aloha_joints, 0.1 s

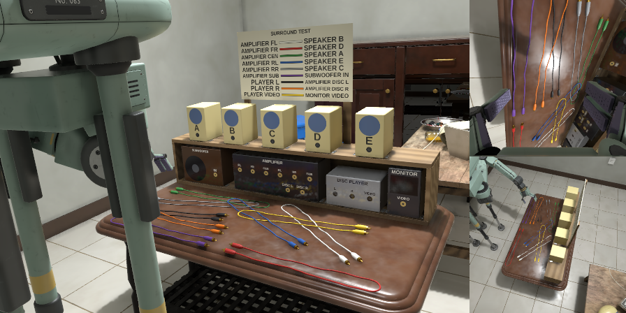R joints -112 112 98 137 -99 -41 65, 569 191 139, 44 -16 -88, 90 7 43, 120. Torso joints 387. Base. Camera -380 -588 562, 85 45 -28, 45 -89 -8
[-1.950, 1.948, 1.704, 2.390, -1.725, -0.719, 1.141, 1.00, 0.387, 0.000, 0.000, 0.000]

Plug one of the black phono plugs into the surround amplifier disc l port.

[-1.934, 1.940, 1.702, 2.392, -1.708, -0.731, 1.114, 1.00, 0.387, 0.000, 0.000, 0.000]
